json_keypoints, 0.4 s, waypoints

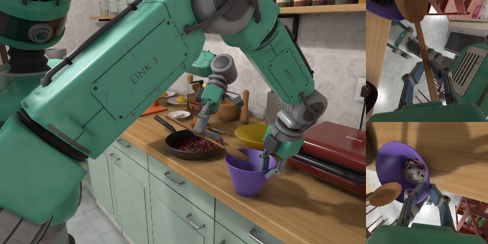R 550 -50 95, -8 34 -94, 21 -92 -35, 7. L 423 107 169, -58 -44 -69, -30 -67 68, 16. Base. Camera 140 -589 469, 30 89 -34, 94 -33 -2
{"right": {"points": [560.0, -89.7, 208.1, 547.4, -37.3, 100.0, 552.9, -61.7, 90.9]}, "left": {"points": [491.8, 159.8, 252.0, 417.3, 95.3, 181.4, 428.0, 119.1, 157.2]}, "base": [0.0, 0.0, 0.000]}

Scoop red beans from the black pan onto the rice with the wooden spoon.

{"right": {"points": [559.9, -89.8, 208.0, 547.9, -40.3, 98.8, 552.1, -58.6, 91.9]}, "left": {"points": [502.7, 163.8, 246.1, 423.8, 100.5, 180.8, 427.9, 113.5, 166.2]}}
